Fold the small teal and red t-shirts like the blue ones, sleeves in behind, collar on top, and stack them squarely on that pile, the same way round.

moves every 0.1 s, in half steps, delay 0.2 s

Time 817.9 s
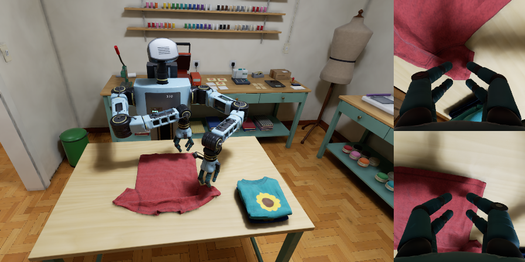C532 R492678494499600500597501524024t519480631i519520631m481521631r481480631e418630469 L523680433500600499558501581024t519520631i519480632m481480631r481520631e561621499

R536514524500512500500 L508506515502514501500
R526510517500508500500 L507504513501510498500
R515506513 L503502509501506498500
R506502506499502497500
R501500504499502497500 L499500504500502500500
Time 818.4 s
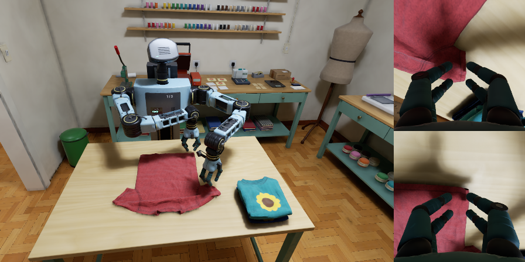C532 R501681499499600500599501514024t519480631i519520631m481521631r481480631e429632474 L526681436500600500568500574024t519520631i519480632m481480631r481520631e564621502

hold
hold
L497498501
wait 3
L496498501
hold
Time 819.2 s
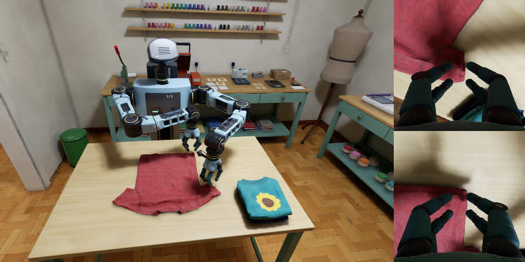C532 R501681500500600500599500513024t519480631i519520631m481521631r481480631e430632474 L526681436500600500569500573024t519520631i519480632m481480631r481520631e565621503

hold
L497498501
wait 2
R499504497 L503504499
R502510492 L505510497500498500500
R506520487 L510520495
R509530486 L513528493500496500500
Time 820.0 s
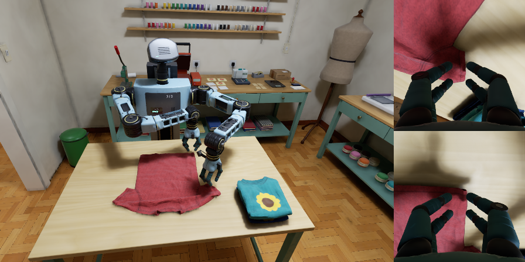C532 R502682500500600500599500513024t519480631i519520631m481521631r481480631e430632474 L526682436500600500569500573024t519520631i519480632m481480631r481520631e564621502

R508536488 L514534494500496500500
R506538489 L512536495500494500500
R504538493 L507538498
R501538496 L503538499
R500534500 L499534502
